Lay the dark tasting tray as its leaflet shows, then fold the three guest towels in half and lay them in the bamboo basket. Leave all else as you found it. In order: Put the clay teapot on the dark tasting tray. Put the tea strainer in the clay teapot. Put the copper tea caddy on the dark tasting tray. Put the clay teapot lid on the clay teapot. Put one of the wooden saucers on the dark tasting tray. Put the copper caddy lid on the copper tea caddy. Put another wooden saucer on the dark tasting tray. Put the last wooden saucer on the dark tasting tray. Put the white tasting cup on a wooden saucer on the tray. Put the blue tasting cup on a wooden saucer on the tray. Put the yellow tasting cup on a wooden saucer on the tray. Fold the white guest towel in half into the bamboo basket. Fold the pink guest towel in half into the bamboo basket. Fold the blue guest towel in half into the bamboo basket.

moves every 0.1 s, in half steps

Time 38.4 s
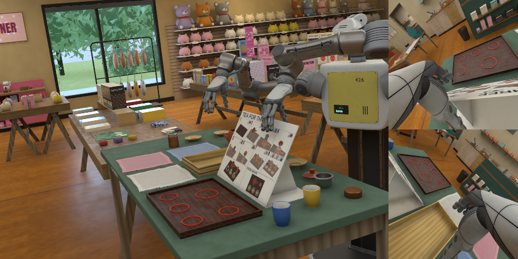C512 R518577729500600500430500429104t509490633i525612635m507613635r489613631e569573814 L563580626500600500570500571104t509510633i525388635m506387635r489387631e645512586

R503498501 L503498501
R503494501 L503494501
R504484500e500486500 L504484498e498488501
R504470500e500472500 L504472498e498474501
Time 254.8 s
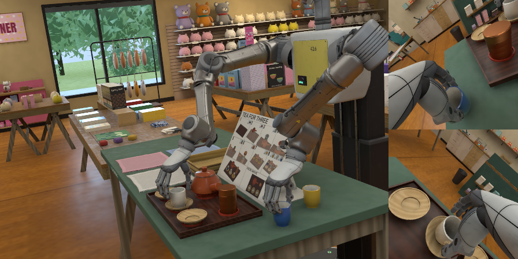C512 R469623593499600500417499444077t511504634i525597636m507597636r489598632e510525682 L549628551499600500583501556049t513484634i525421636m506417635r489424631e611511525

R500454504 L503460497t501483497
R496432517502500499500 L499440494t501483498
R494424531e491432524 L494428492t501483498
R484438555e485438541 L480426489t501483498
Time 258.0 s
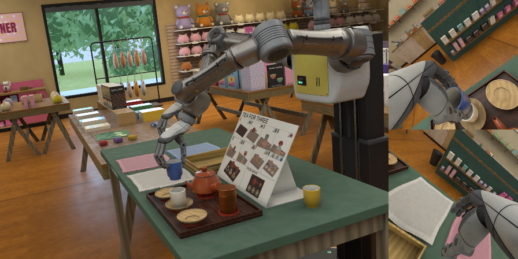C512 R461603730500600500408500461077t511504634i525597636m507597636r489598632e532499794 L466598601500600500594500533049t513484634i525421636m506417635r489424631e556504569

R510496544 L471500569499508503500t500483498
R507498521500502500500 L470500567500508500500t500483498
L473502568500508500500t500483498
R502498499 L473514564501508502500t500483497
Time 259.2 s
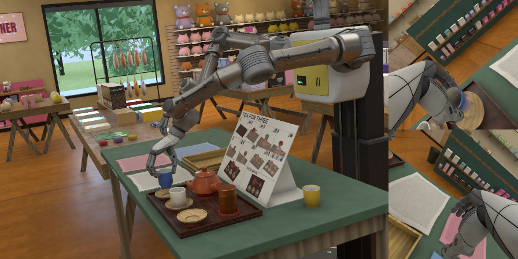C512 R462602736500600500407500462077t511504634i525597636m507597636r489598632e536499797 L455614625499600500597501524049t513484634i524421636m506417635r489424631e546521591

Lt499482497
Lt499482497r501501500
Lt499483497
L506496498t499483498
R505496496 L507496495t499483498
Lt499483498
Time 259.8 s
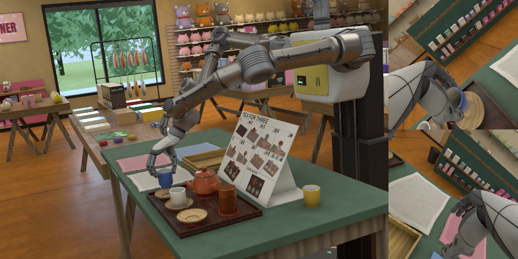C512 R462602736500600500407500462077t511504634i525597636m507597636r489598632e535499797 L455614625499600500597501524049t513484634i524421636m506417635r489424631e546521590

Lt499483497
Lt499483497
Lt499483497
L504500498t499483498
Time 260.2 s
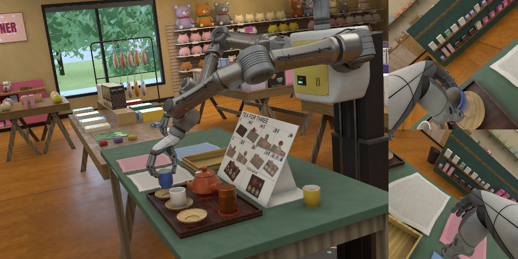C512 R463602736500600500407500462077t511504634i525597636m507597636r489598632e535499797 L455614624499600500597501524049t513484634i524421636m506417635r489424631e546521590

L506506498t499483498
L506514499t499483498
L506520499t499483498
L506524498t499483498m501505499
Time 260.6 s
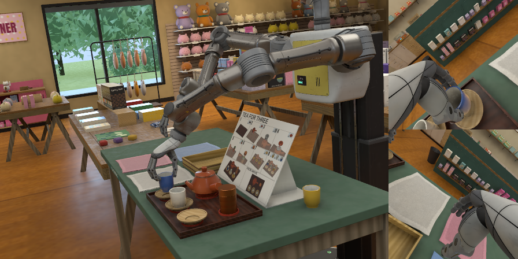C512 R463602736500600500407500462077t511504634i525597636m507597636r489598632e535499797 L456618624499600500597501525049t513484634i524421636m506417635r489424631e546523591

L504520498t499483498
L504512498t499482497
L504504500t499482497
Lt499482497
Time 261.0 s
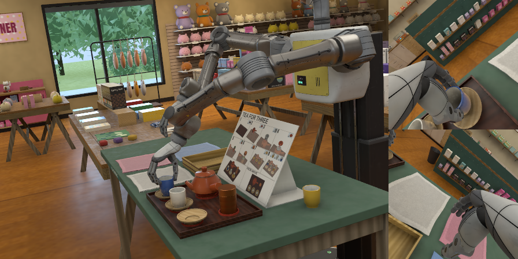C512 R463602736500600500407500462077t511504634i525597636m507597636r489598632e535499797 L456621624499600500597501525049t513484634i525421636m507417635r489424631e546526591

Lt499483498
Lt499483498
Lt499483498
L504498498t499482497
L504500498t499482497
Lt499482497
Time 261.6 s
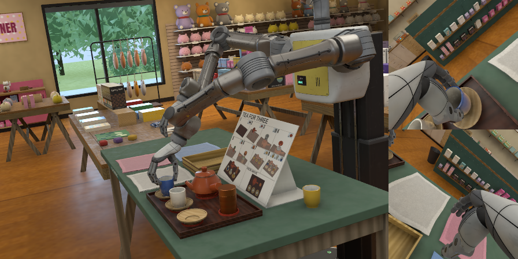C512 R463602736500600500407500462077t511504634i525597636m507597636r489598632e535499797 L456622624499600500597501524049t513484634i525421636m507417635r489424631e546526592

L504500500t499483498
L504500500t499483498
L504502498t499483498
Lt499482497
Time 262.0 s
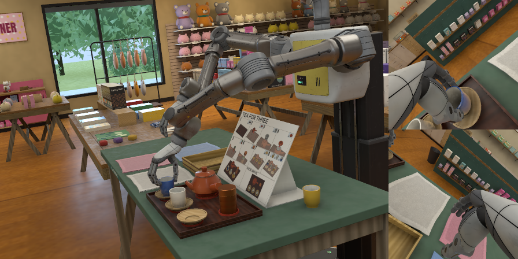C512 R463602736500600500407500462077t511504634i525597636m507597636r489598632e535499797 L456623624499600500597501524049t513484634i525421636m507417635r489424631e546527592

L504500498t499482497
L504500500t499482497
L504500500t499483498
L504500498t499483498
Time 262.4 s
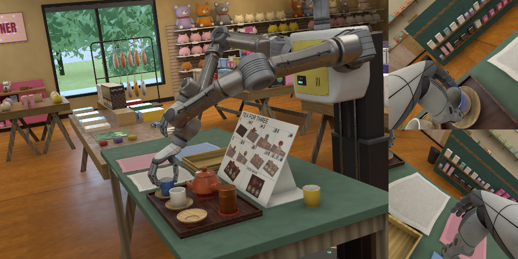C512 R463602736500600500407500462077t511504634i525597636m507597636r489598632e535499797 L456623624499600500597501524049t513484634i525421636m507417635r489424631e546527592

L504500498t499483498
L504500498t499482497i499511498
L504502498t499482497
Lt499482497m499505499
L504504498t499483498
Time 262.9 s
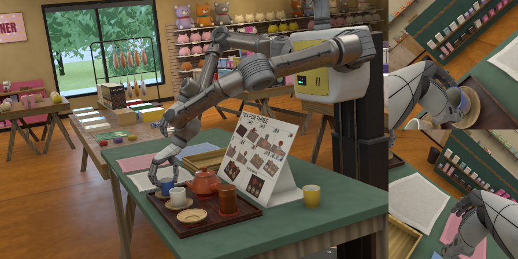C512 R463602736500600500407500462077t511504634i525597636m507597636r489598632e535499797 L456623624499600500597501524049t513484634i525421636m507417635r489424631e546528592

Lt499483498
L504498498t499483498
Lt499482498
Lt499482497
Lt499482497
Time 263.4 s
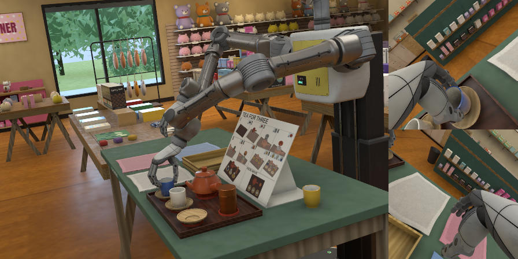C512 R463602736500600500407500462077t511504634i525597636m507597636r489598632e535499797 L456623624499600500597501525049t513484634i525421636m506417635r489424631e546528592

Lt499482497
Lt499483498
Lt499485498i499509498r500501500
Lt499494499i500504499m500502499
Lt500501500i500499500m500499500r500499500
hold
Li500499500m500499500r500498500
Lt500501500i500499500m500499500
Lt500502500i500498500m500497500r500497500
Lt499505500i500493500m500494500r500493500
Lt499507500i500488500m500491501r500487500
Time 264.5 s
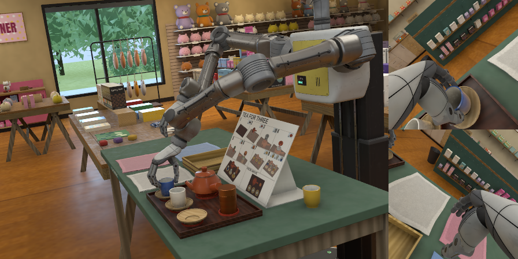C512 R463602736500600500407500462077t511504634i525597636m507597636r489598632e535499797 L456624624499600500597501524057t512488634i525417636m506413635r489419631e546528592

Lt499508500i500487500m500489501r500484500
Li500490500m500492500r499487500
Lt500502500
hold
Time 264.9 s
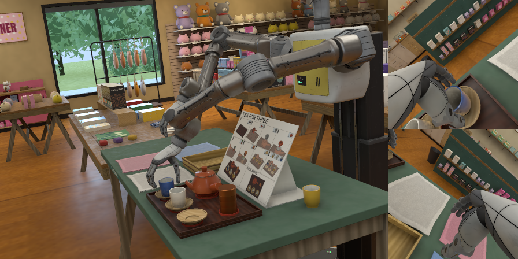C512 R463602736500600500407500462077t511504634i525597636m507597636r489598632e535499797 L456624624499600500597501524077t511496634i525403636m506403635r489403632e546528592

hold
L504484500
L504470500
L504456498
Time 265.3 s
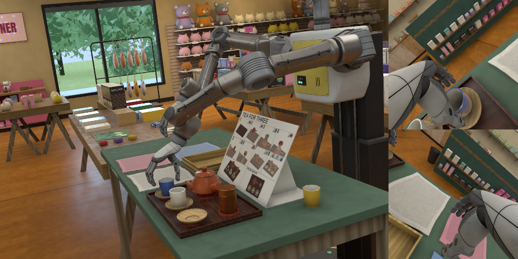C512 R463602736500600500407500462077t511504634i525597636m507597636r489598632e535499797 L456621624499600500597501525077t511496634i525403636m506402635r488402631e546526591

L506450499
L504446500
L504446498
L504446498
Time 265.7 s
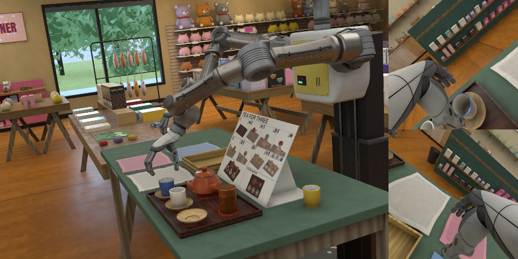C512 R463602736500600500407500462077t511504634i525597636m507597636r489598632e535499797 L456610624499600500597501524077t511496634i525403636m506402635r488402631e547518589

L504448498
L504458500
L504472498
L504486498
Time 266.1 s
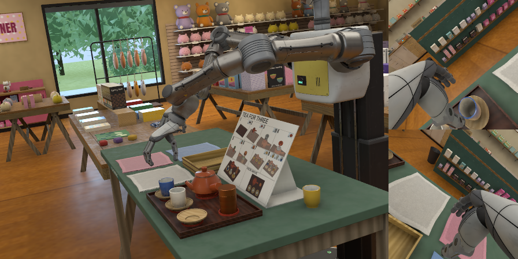C512 R463602736500600500407500462077t511504634i525597636m507597636r489598632e535499797 L456601624499600500597501524077t511496634i525403636m506402635r488402631e547512587

hold
hold
hold
hold
L514496481t500503500i500497500m500497500r500496500
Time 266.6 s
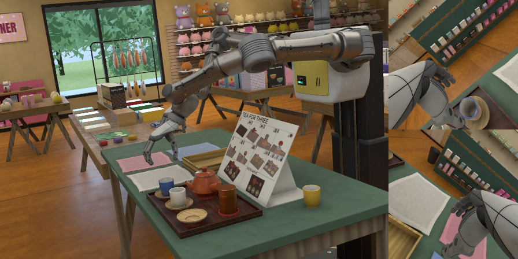C512 R463602736500600500407500462077t511504634i525597636m507597636r489598632e535499797 L456601624499600500597501524077t511496634i525403636m506402635r488402631e547512587

L527496462500498500500
L540494441
L547494432500498500500
L549496427500496500500
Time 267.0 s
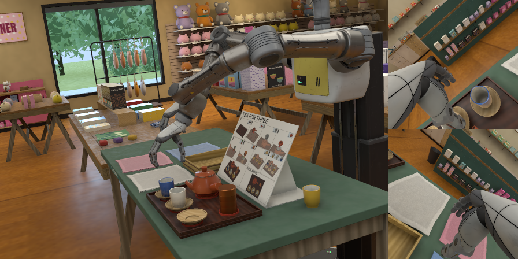C512 R463602736500600500407500462077t511504634i525597636m507597636r489598632e535499797 L464600611499600500597501526082t511498634i525400636m506399635r488399632e552507577

L549496427501496497500
L549494427501496497500
L549496427499496498500
L549496427499496498500
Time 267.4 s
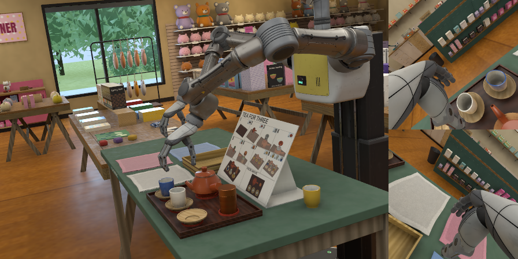C512 R463602736500600500407500462077t511504634i525597636m507597636r489598632e535499797 L474600596499600500596501529082t511498634i525400636m506399635r488398632e560503564

L550494429
L549494427500496500500e539484455
L549496427
L550496429499496498500
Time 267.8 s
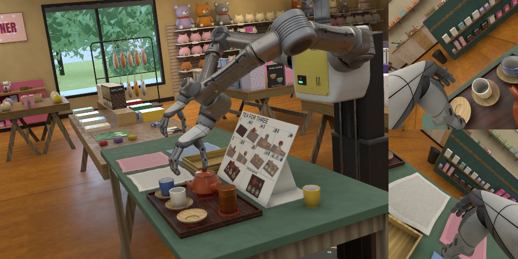C512 R463602736500600500407500462077t511504634i525597636m507597636r489598632e535499797 L484599580499600500595501531082t511498634i525400636m506399635r488398632e569499553

L550498429499496498500
L553496431
L560496437501498497500
L568498445
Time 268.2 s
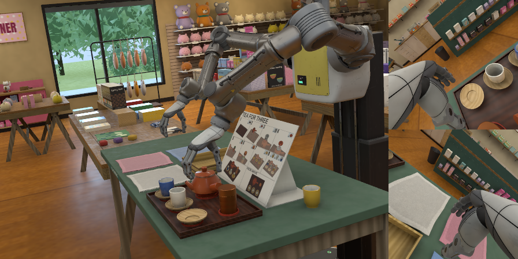C512 R463602736500600500407500462077t511504634i525597636m507597636r489598632e535499797 L495599566500600500594500533082t511498634i525400636m506399635r488398632e581496543

L574500455500498500500
L580502464
L582502469e555488472
L583502471
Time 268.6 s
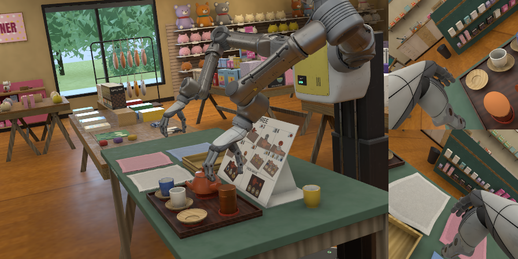C512 R463602736500600500407500462077t511504634i525597636m507597636r489598632e535499797 L512599558499600500594501534082t511498634i525400636m506399635r488398632e594494535

L581500472
L581502472
L583502471
L583502471
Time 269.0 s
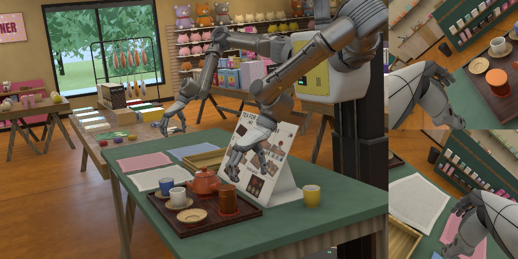C512 R463602736500600500407500462077t511504634i525597636m507597636r489598632e535499797 L527599552499600500594501534082t511498634i525400636m506399635r488398632e610493528

L580502472
L563502480
L542500486
L521500493
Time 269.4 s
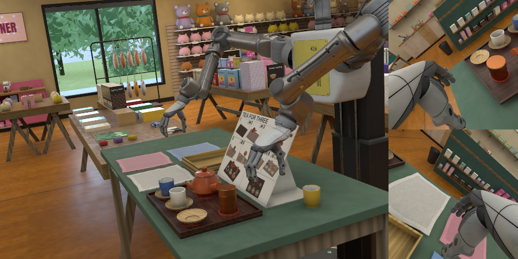C512 R463602735500600500407500462077t511504634i525597636m507597636r489598632e535499797 L541600548499600500594501534082t511498634i525400636m506399635r488398632e623493525

hold
hold
hold
hold
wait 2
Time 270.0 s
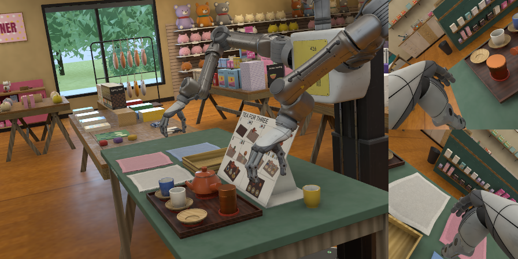C512 R463602735500600500407500462077t511504634i525597636m507597636r489598632e535499797 L541600547500600500594500534082t511498634i525400636m506399635r488398632e624492525

L501498502
hold
hold
hold
B496500500
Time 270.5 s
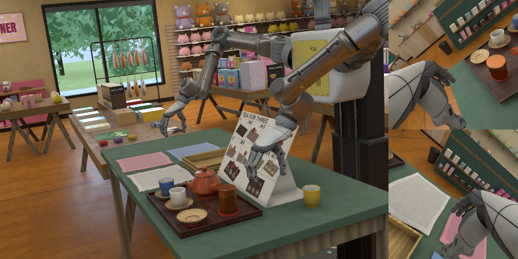C512 R463602735500600500407500462077t511504634i525597636m507597636r489598632e535499797 L541600548500600500594500534082t511498634i525400636m506399635r488398632e624492525

B485500500
B470500500
L511494504 B457500500
B447500500
